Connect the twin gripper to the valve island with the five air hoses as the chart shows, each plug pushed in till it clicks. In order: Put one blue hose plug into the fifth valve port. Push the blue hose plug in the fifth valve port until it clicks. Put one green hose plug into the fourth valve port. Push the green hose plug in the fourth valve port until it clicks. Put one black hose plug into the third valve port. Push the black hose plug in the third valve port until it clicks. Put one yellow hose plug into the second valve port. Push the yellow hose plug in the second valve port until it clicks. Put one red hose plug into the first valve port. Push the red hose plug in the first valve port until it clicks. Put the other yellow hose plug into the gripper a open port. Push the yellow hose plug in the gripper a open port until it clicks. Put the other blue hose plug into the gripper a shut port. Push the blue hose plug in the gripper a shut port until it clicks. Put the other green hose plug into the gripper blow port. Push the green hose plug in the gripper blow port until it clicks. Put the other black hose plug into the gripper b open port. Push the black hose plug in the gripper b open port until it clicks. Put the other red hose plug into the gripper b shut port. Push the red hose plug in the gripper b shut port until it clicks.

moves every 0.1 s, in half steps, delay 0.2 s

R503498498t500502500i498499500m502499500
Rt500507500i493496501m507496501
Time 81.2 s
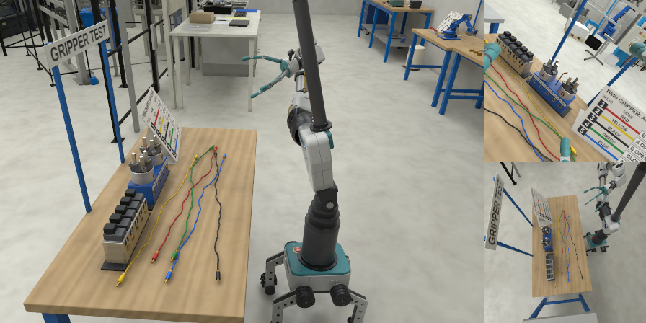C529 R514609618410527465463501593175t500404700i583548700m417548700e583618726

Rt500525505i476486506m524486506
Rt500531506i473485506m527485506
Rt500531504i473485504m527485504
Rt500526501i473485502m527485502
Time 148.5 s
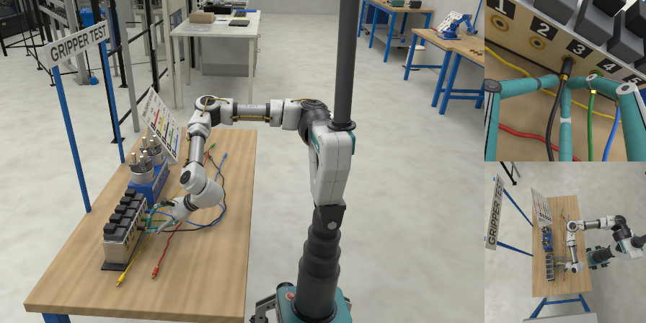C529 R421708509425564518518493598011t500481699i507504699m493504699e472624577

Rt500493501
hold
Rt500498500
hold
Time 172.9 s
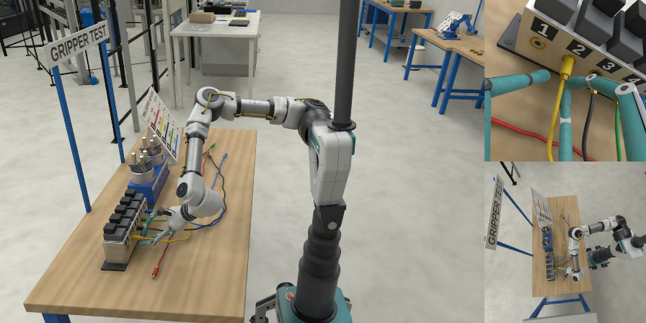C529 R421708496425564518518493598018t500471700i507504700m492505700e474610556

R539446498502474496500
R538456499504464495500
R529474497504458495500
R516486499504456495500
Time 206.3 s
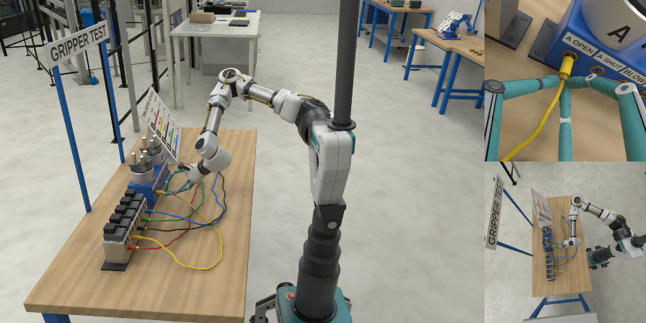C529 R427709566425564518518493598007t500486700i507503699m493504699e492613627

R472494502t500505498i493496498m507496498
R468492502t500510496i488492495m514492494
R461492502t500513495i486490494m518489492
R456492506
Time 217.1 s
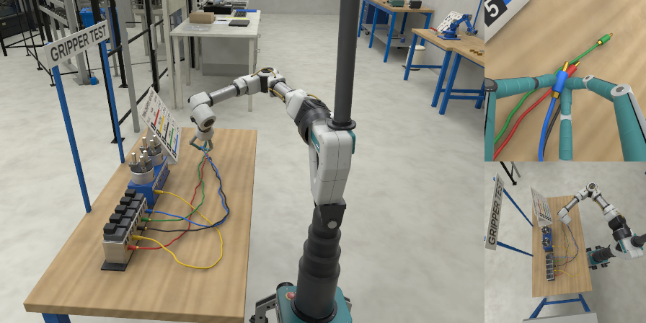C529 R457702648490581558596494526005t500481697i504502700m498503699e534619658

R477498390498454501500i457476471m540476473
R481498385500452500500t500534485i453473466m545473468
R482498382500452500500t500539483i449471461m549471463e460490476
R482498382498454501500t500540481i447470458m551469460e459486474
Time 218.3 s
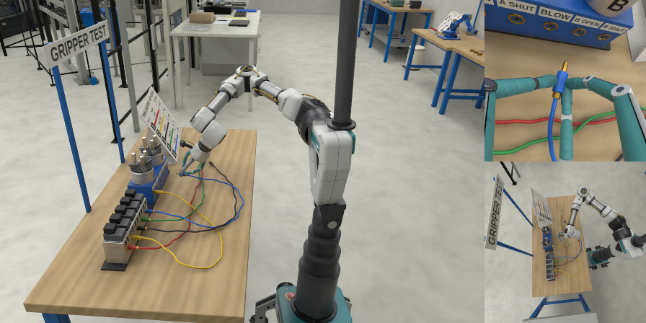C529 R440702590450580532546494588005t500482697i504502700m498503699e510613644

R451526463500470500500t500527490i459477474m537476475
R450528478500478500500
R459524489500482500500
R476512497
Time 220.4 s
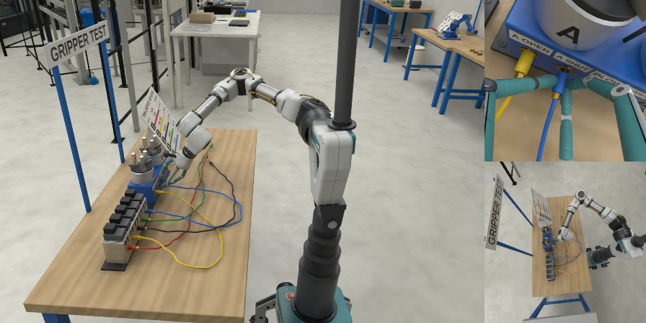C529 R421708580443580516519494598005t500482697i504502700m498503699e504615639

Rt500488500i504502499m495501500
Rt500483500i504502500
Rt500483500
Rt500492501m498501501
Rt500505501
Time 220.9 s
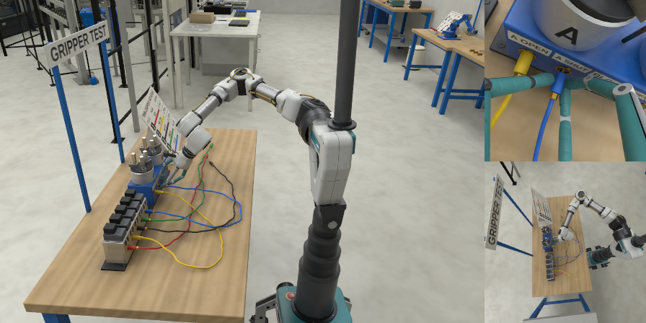C529 R420708580443580516519494598013t500473696i506502699m494503699e504615639

Rt500509501
Rt500506501
Rt500501502
hold
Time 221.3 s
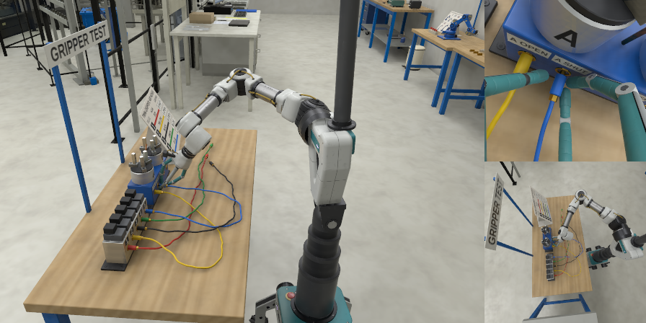C529 R420708580442580516519494598018t500471697i507504700m492504700e503615639

Rt500499501
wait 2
R511498498502500503500t500505500
R519500497503500508500e504500502
R529500497504498514500t500505500
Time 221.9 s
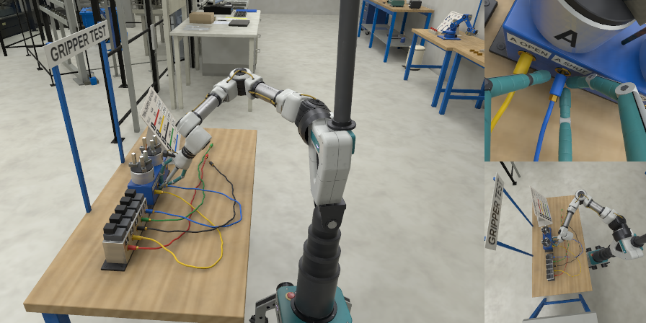C529 R420708580442580516519494598017t500472699i507504700m492504700e503615639

R536500496504498517500t500505500
R536500496505498518500t500505500
R530502494505498518500t500501500
R522502493504498517500t500504498i493496497m507496497
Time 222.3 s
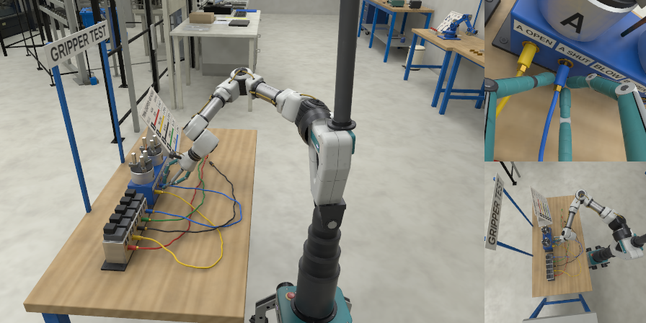C529 R424708580436575517519494598013t500479700i507504700m492504700e505615640

R516502492504498517500t500510497i487493495m513493495
R513502494504498514500t500513496i484491493m516491493
R510502493504498514500t500498502i503503501m497503501
Rt500499501i498501500m502500500
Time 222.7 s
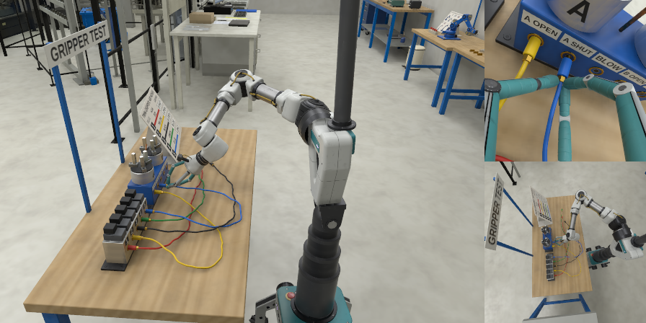C529 R427709579429568518518493598003t500485698i504500698m496501698e505618641

Rt500505499i491497497m509495497
Rt500511496i483492493m517491493
Rt500512496i483491493m517491493
R494496499m517491492
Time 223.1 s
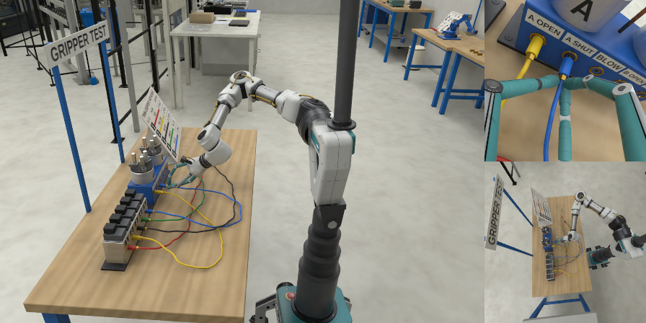C529 R428709579426564518518493598002t500485699i504501698m496501699e504619640

R486494500
R477494501
R469492501e496494493
R463492503e496490498
R459490503
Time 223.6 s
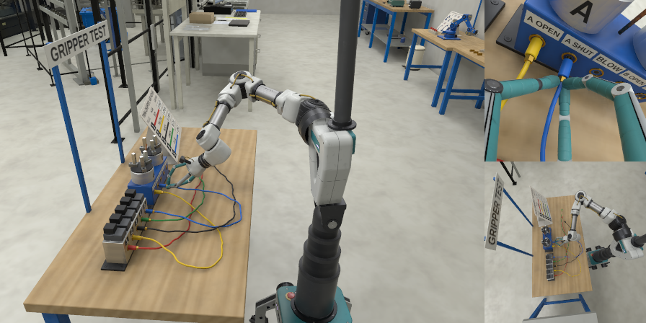C529 R427709579426565518518492598002t500485698i503500698m496501699e504619640

R455490504i484492493
R456492503
R457492504
R460492505
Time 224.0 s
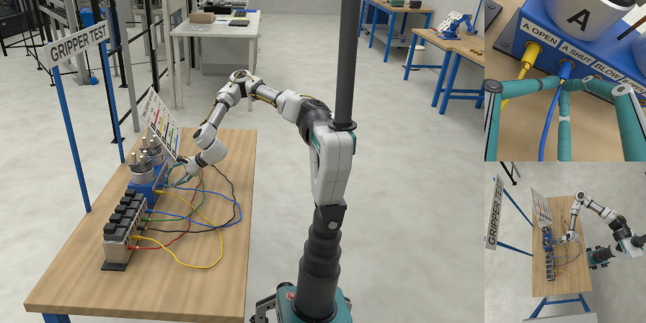C529 R424708579427566518517492598001t500487698i501501697m494501699e503618639

R469494504
R479494504
R492496503
R503498501
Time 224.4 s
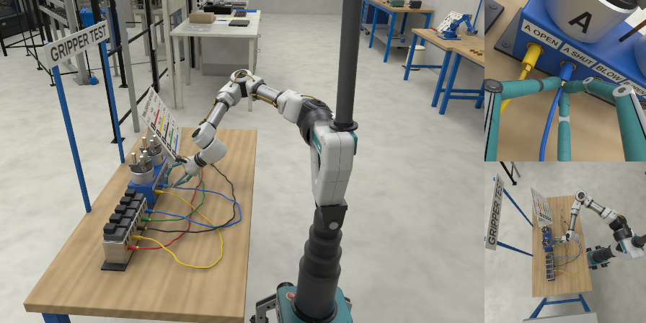C529 R424708578427566517516492598001t500488697i500502696m493502700e503618639

R512500499
R518502498
R515502497
hold
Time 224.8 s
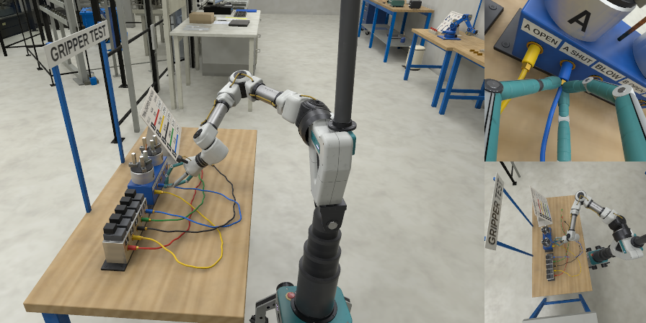C529 R424708579426565518517492598001t500487697i500502696m494501700e504618640

hold
hold
R508500497t500492502i507503503m499504500
hold
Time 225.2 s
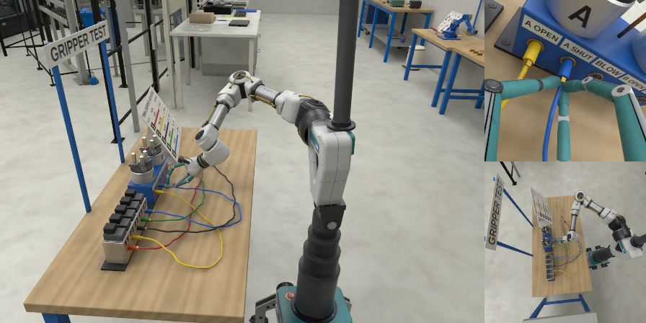C529 R425709579425564518518492598001t500487698i500501697m493501700e504619640

Rt500493501
Rt500494500
Rt500494500i501501500
Rt500494500
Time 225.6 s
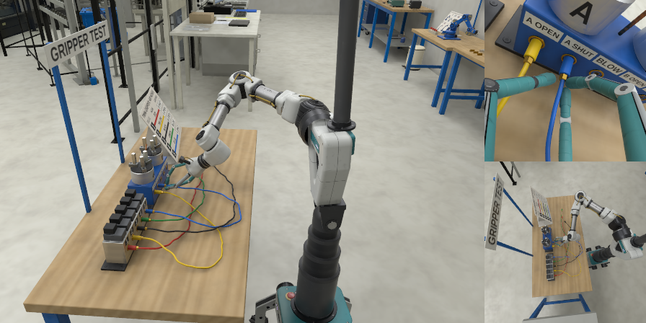C529 R426709579426564518518492598013t500478699i507504700m493505700e504619640

Rt500496500
hold
hold
hold
R506484498
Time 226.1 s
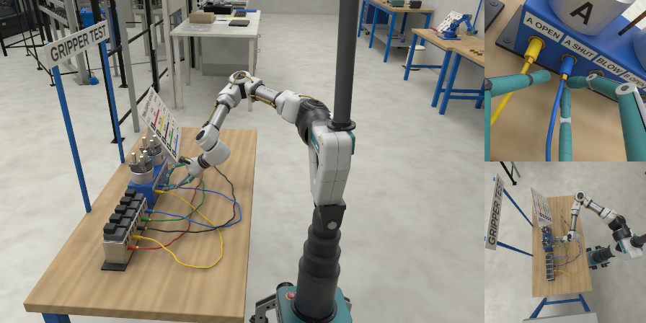C529 R426709579426564518518492598018t500471699i507504700m493505700e504619640

R512470497500502500500
R524452496498508501500e508478502
R535444498497516499500
R542446513496526498500
R547454534496534498500
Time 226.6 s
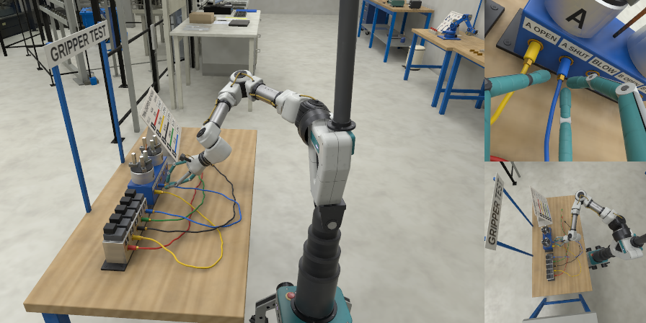C529 R428705579426564519519493598018t500471699i507504700m493505700e505617640

R538468547496542498500
R529480551495546496500
R520488559495548496500
R518492570495548496500
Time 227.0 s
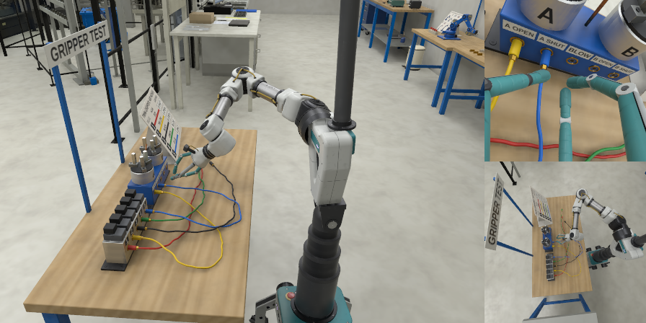C529 R435698584431566530536495593018t500471699i507504700m493505700e506614641

R520492580495548496500
R520492585493548497500e528500524
R520494588493548497500
R520494588496548498500
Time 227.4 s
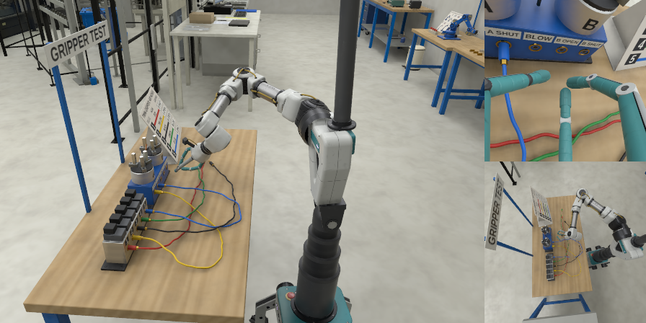C529 R439696596443569545560497580018t500471699i507504700m493505700e507615642

R518492589496548498500
R518492589495548496500
R519492590495548496500
R519492590495548496500
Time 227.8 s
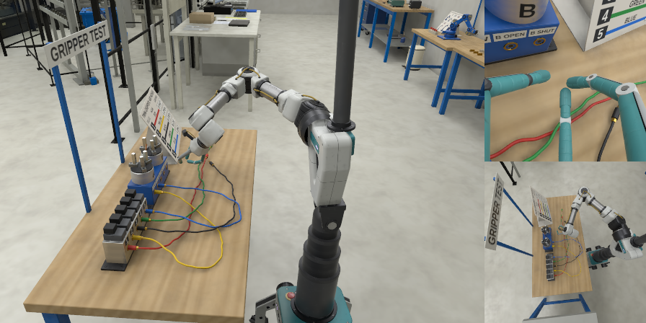C529 R443696614461572558582499557018t500471699i507504700m493505700e513616647

R519494590495548496500
R519492590493548497500e527502516
R519492590493548497500
R518492592494548499500
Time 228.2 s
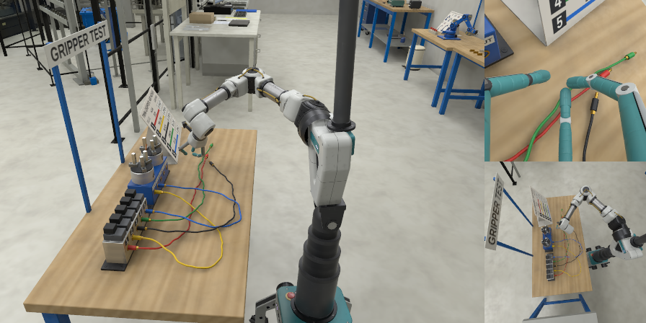C529 R447695628477574563593498536018t500471699i507504700m493505700e517617650

R518494592496548498500
R517494590496548498500
R515494581495548496500
R513498570493546497500
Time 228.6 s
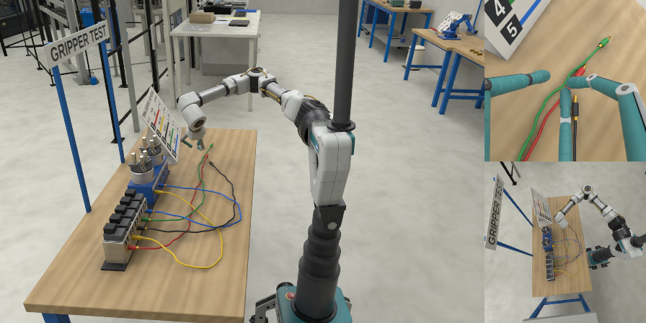C529 R451695644497577564600498508018t500471699i507504700m493505700e521618652

R516506571496542498500
R522516579496538498500
R525526584496534498500
R524534583496532498500
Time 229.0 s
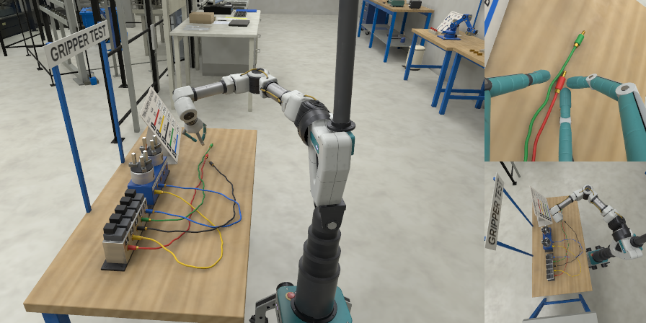C529 R455695658515579559598495481018t500471699i507504700m493505700e522619653

R521532568497528499500
R515526548498522501500
R509514525
R507504510500506500500
